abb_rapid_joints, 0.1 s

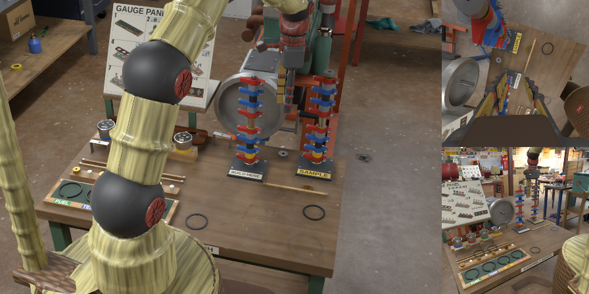R joints 8 27 21 73 0 59 55, 702 -95 1043, 0 1 -100, -90 -45 0, 41. Torso joints 251. Camera -550 -412 1806, 75 31 -59, 39 -92 2
MoveAbsJ [8.3,27.1,20.7,73.1,0.5,58.8,55.0], vmax, fine, tool0;
g_MoveTo 41.1;
Set_torso [251.4];

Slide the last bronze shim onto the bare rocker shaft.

MoveAbsJ [10.5,28.9,23.5,74.2,-0.2,52.8,33.7], vmax, fine, tool0;
